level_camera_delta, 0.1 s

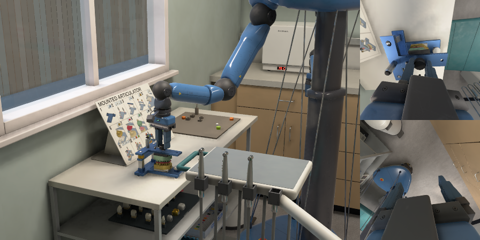R 772 651 2658, 0 100 0, 82 0 57, 94. L -73 640 1778, 0 100 0, 76 0 -65, 31. Base. Camera 1563, 0 29 96, 100 1 0

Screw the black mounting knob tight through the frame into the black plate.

R500500500 L500499500500505500515 B500500500
